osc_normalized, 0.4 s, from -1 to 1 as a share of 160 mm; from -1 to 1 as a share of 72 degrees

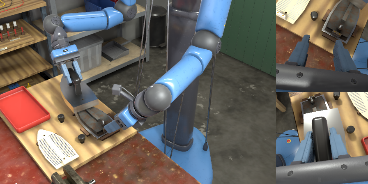R 414 -196 939, 29 62 -73, 91 -42 0, 32. L 514 64 918, 4 -69 -72, -100 -5 0, 49. Base. Camera 1129 570 1623, -67 -45 -59, -55 84 -1

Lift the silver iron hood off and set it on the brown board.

[-0.151, -0.574, -0.009, 0.001, -0.008, -0.111, 0.98, -0.005, -0.012, -0.002, 0.000, 0.000, 0.000, -0.05, 0.000, 0.000, 0.000]
